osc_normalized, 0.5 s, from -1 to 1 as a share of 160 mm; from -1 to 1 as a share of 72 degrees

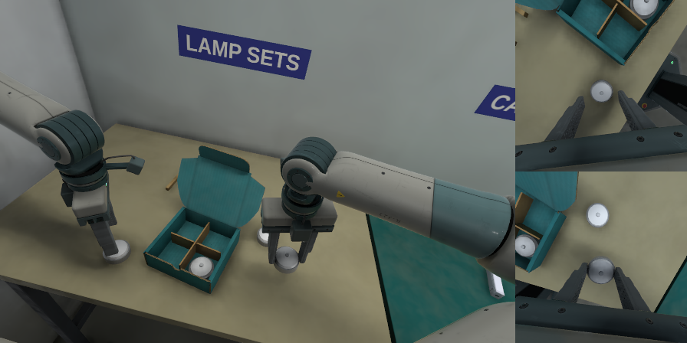R 413 -302 101, 4 -7 -100, 23 -97 8, 56. L 381 92 74, 1 0 -100, -83 -56 -1, 70. Camera 85 -230 585, 77 5 -63, 17 -98 13

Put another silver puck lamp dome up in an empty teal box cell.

[0.171, 0.769, 0.017, -0.092, -0.026, 0.189, 0.14, 0.000, 0.002, 0.000, 0.000, 0.000, 0.000, -0.09]
